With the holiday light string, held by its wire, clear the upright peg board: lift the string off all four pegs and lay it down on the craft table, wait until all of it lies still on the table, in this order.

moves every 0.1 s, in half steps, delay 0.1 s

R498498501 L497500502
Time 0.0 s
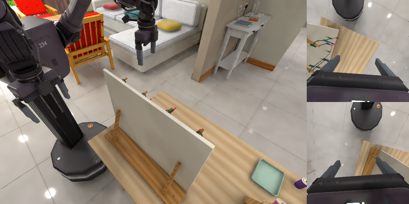C545 R418594334500600500543500590110e348524308 L496585403500600500543500590110e435522449

B500501499
B500505496
B500511492
B500516488
B501521484
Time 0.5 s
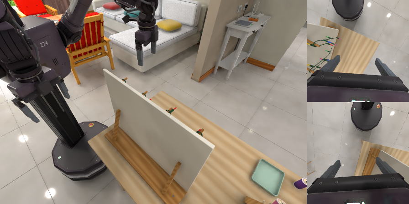C545 R418594335500600500545500589110e347524310 L497585403500600500545500589110e436522450

B501526480
B501531476
B501535472
B501540469
B502544466
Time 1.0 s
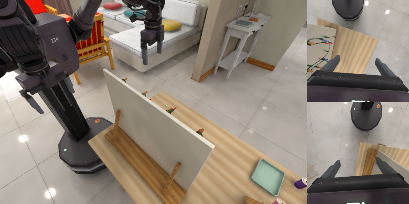C545 R418594343500600500553500585110e346524323 L503586404500600500553500585110e446522456

B502548463
R500500504 B502551460
B503555458
B503558455
B503561453
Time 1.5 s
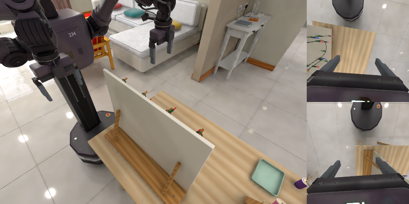C545 R420595358500600500565500576110e346524348 L513585405500600500565500576110e464522464

B503563451
B504565449
B504567448
B504568447
B504569446
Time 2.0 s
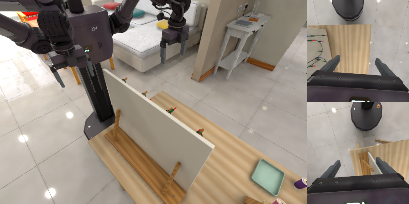C545 R426595375500600500579500562110e351525379 L527585403500600500579500562110e490522471

B504570446
B504570446
B504569446
B504568446
B504567448
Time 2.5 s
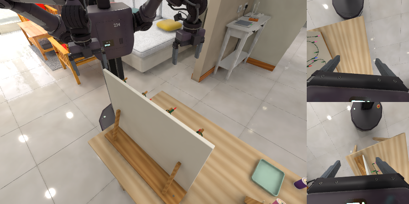C545 R437594392500600500590500544110e363525412 L540586398500600500590500544110e518522472

B503566449
B503564450
B503562452
B503560454
B503557455
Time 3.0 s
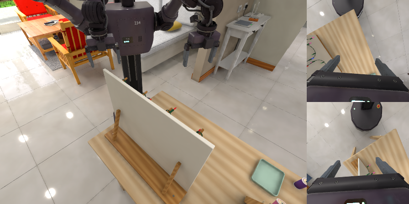C545 R449594406500600500597500526110e381524439 L552586392500600500597500526110e545522468

B503554458
B502550461
B502546464
B502542467
B501538471
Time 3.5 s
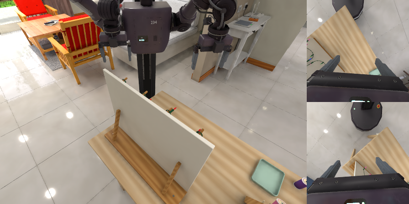C545 R460594414500600500599500511110e399524459 L560586385500600500599500511110e565522461

B501534474
B501529477
B501524481
B500519485
B500514489
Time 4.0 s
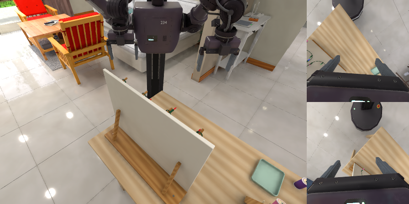C545 R468594418500600500600500502110e411524469 L564586380500600500600500502110e577522456

L498498504 B500509493
hold
hold
hold
hold
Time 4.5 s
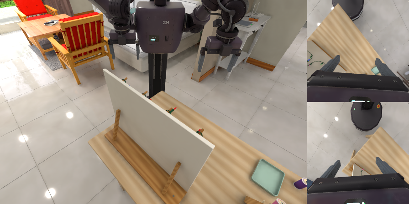C545 R469594419500600500600500500110e414524471 L565586379500600500600500500110e580522454

hold
hold
R503502498499498503460 L500502500497504499460
R504504495496494505460e518488498 L496508493493510497460
R507508489494488509460e527478502 L493514485489520493460
R508512483491484512500e534480493 L488518481485528491500
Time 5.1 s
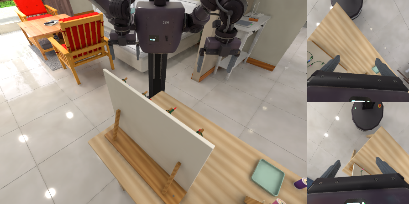C545 R469595418498600499600502502109e416523471 L564586378501600498600499496110e581522454

R509514480488482515460e532486487 L488520477481530493500
R511516479488480515460 L486520473481530493460
R511516479490482513464 L484520474480532491460e508500502
R511516479490482513500 L483520475480532491460e513506499
R511514479488480515500 L485520476480532491500e523518488
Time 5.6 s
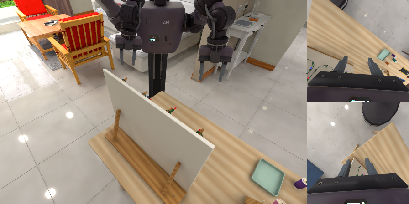C545 R471599412486598488597516518037e424519469 L560592371507598481594487469056e585522456

R511514479489480516500 L485520476482532490500e528526480
R511514479489482516500 L484520474482532490500e523526481
R511514477490482513500 L484520474480532491500e523526484
R510514478490482513500 L483520475480532491500e522526486
R511514479488482515500 L483518475480530491500e521528485
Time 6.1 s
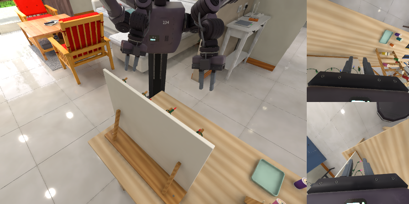C545 R474604405476594475589532533030e433517465 L556598363507592462579471446030e593527453

R511514479488480515500 L483518475482530490500e521528485
R511512479490480513500 L483518475482532490500
R511512479490482513500 L483518475480532491500
R511514479488482515500 L481518477480532491500
R512514478488482515500 L479518478482532490500
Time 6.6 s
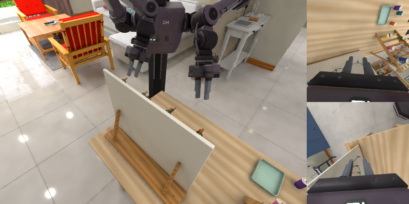C545 R477608399469587461576547544030e441517462 L551604356501583445557454432030e598533450

R512514478491480515500 L479520478482532490500e514524489
R510512478491480515500 L479518478480532491500e524540485
R511512477488482515500 L481518477480530491500e528548485
R512512478488482515500 L481518477482530490500
R514512480488480515500e525514480 L479518478482532490500
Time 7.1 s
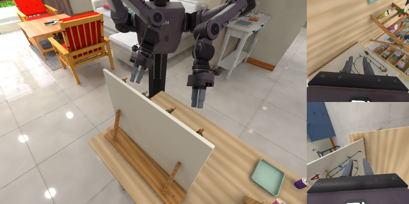C545 R481612392466577446560562551030e451518459 L546610348490573432529437428030e604541448

R511512479490480513500e525514480 L477518479480532491500e519538488
R511514479490482513500 L479518480481532493500e521544489
R512512478488482515500 L480518479481532493500
R514512480488480515500 L479518478480532491500e507534489
R514512480490480513500 L477518479482532490500e506540487
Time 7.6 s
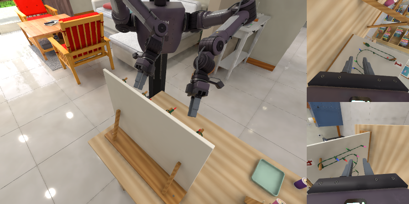C545 R485616385466565432540575552030e459520455 L540615341474562426502424435030e608550446

R511512479491482515500 L479516480482532490500
R511512479490482513500 L478516483480532491500
R512512481490482513500 L479516485482528490500e497532488
R509508488492488510500 L484512489487522494500e496534486
R505504492494492506500e502516485 L489506493491514496500e496524490
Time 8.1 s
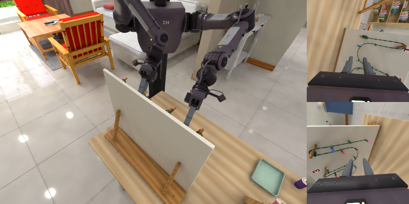C545 R489620379471554421520584550030e467524452 L535620335457553426477415452030e609558443

L494502499
hold
L497496502500502500500
hold
L499498503
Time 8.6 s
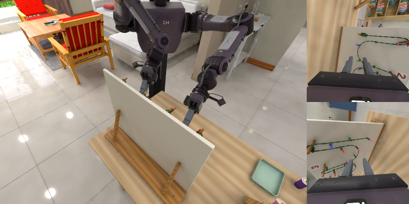C545 R489620378473551419516586549030e467525451 L533622334453551428472414458030e609561442

hold
hold
R498498504
R496498505 L496496505
hold
hold
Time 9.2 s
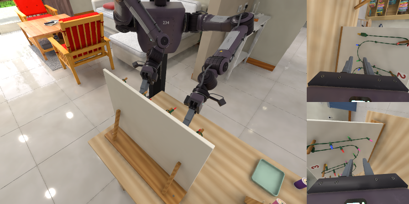C545 R489620378473551419516586549030e467525451 L533622334453551428472414458030e609561442

hold
R497502495e493510488 L495502496
R493508485e482520478 L489508490
R487520471e476530468 L482518478500498500500
R484526458e469542461 L476524465
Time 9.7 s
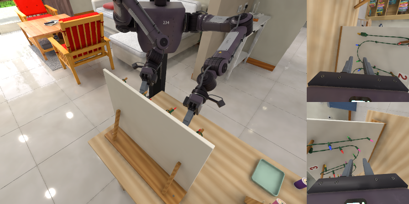C545 R489622375473551419516586549030e465527449 L532623333453551428473414458030e608562441

R482532452500498500500e459552457 L473528460
R481532450e453558458 L473528460
R482530452e454560463 L474526462
R485528457e460558469 L476522465500498500500
R488520470e470544478 L482516478
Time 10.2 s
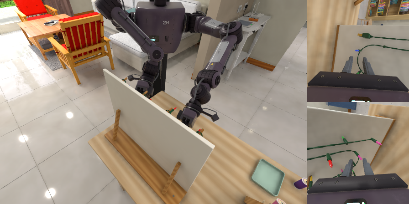C545 R484631361473552419515586549030e454541438 L525631321454551428473414457030e596568434

R491510482e481528488 L490510487
R499502494
L499498503
hold
R499498503500500500470 L499498503500500500470
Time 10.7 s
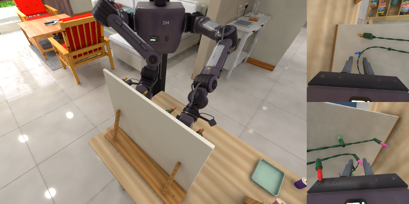C545 R483633357473551418515586549030e450547435 L523633318454551427473414457030e590572432

hold
hold
hold
hold
hold
hold
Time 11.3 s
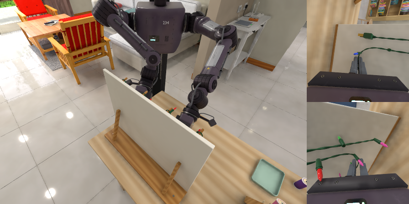C545 R483633357473551418515586549003e450547435 L523633318454551427473414457002e590572432

hold
hold
hold
hold
hold
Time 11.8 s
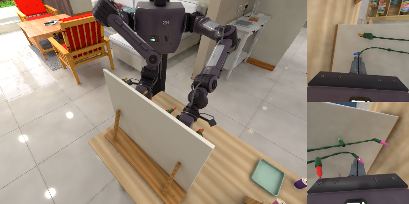C545 R483633357473551418515586549001e450547435 L523633318454551427473414457002e590572432

L501498502
hold
hold
hold
R505484509e492506498 L504484510
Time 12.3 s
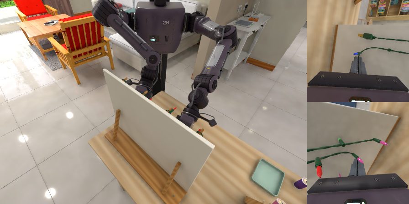C545 R483633357473551418515586549001e450547435 L523633318454551427473414457002e590572432

R511466514 L509464515
R517440520 L517436520
R521416522 L521414522
R513398518e491454527 L516400518
R506394510e487452532 L505394509
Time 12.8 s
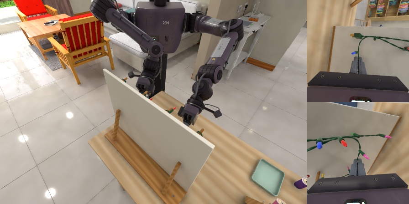C545 R486621361474551418515586549001e448542438 L527621321454551427473414457002e597564435

R499394503e488454533 L498392504
R497394502e494448539 L497392502
R498392501e504440549 L498392501
R499392503e503450547 L499392503
R499390503e498466539 L499390503
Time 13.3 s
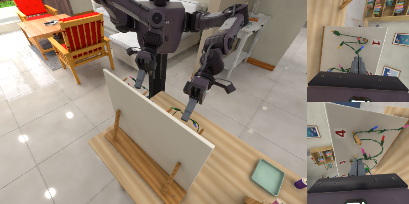C545 R487592362474552418516586549001e446526450 L527592322454551427473414457002e597551439

R499392503e497474530 L499392503
R498394501e508468535 L501394502
R502398503e519466542 L504398502501500497500
R512408512e521474534 L519408505502500496500
R522422517499498498500e521482522 L537422503506500494500
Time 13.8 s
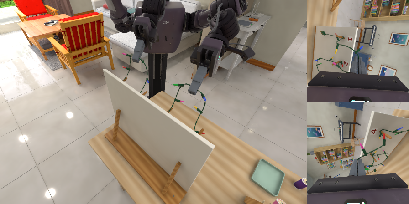C545 R488562362474552419516586549001e447516461 L528562322454551428473414456002e590539442

R531444521499496498500 L553448503507500493500
R537468522498494501500 L559472504508502490500
R537484522e524492513 L559488504508502490500
R532492522500496500500e529488520 L553494503509500492500
R523496519e520492514 L538498505506500494500
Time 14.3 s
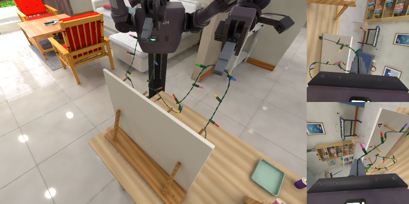C545 R496549367477551417514586549001e452512467 L542550322457560432466420451002e583534444

R513498513500498500500 L520498506502500496500
L509498504501500497500
L500500504
hold
hold
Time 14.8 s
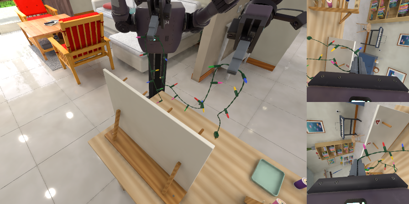C545 R500549369478551417513586550001e455510470 L548549322459563434463423449002e580534443

hold
hold
L499500506
L497500507
hold
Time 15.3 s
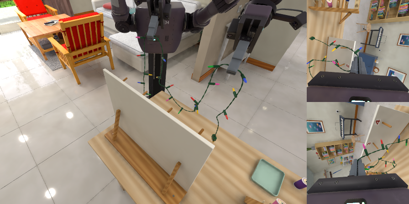C545 R500549369478551417513586550001e455510470 L548549322459563434463422449002e581534443

hold
hold
hold
hold
L499500506
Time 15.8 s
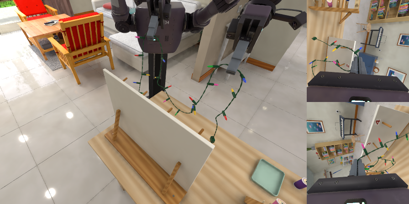C545 R500549369478551417513586550001e455510470 L548549322459563434463422449002e581534443

hold
hold
hold
hold
hold
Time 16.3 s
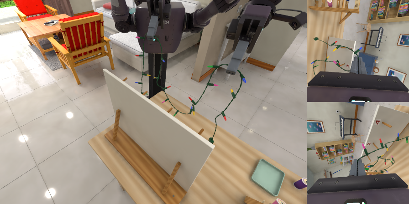C545 R500549369478551417513586550001e455510470 L548550322459563434463422449002e581534443

hold
hold
hold
hold
hold
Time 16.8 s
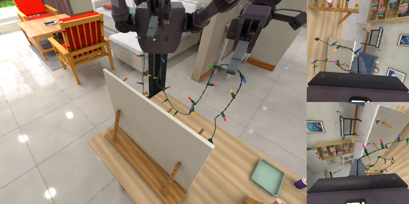C545 R500549369478551417513586550001e455510470 L548550322459563434463422449002e581534443

hold
hold
hold
hold
hold
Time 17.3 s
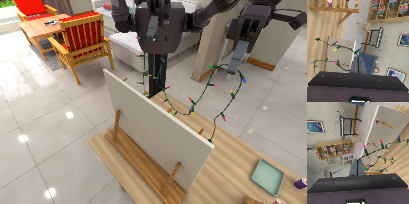C545 R500549369478551417513586550001e455510470 L548550322459563434463422449002e581534443

hold
hold
hold
hold
hold
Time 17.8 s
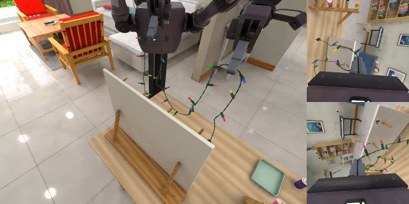C545 R500549369478551417513586550001e455510470 L548550322459563434463422449002e581534443

hold
hold
R499514503 L501514502
R498534501502498499500 L502534499502500499500
R499562498 L506564494
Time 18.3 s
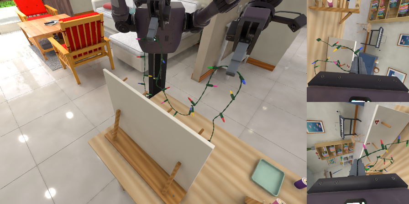C545 R500551369478552417513586550001e455511469 L548552322459563434463423448002e582534443

R499586498502498499500 L508588490502502499500
R501600497501496497500e495520468 L510602489
R499602498501496497500 L510602489501502497500
R498602501502496499500 L511602491
R498604501502496499500 L510602489501500497500e510542482
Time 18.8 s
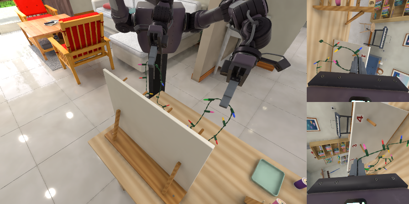C545 R500576368481553417513585551001e452515462 L551578318459565436461424448002e591543440

R500604500502496499500 L510604489502500499500
R499604498502496499500e517534459 L510602489502502499500
R500604500502496499500e520538460 L511604491502502496500
R502602503502496496500e518544456 L514604492502500496500
R508602509506496494500e516546457 L517602501506500494500
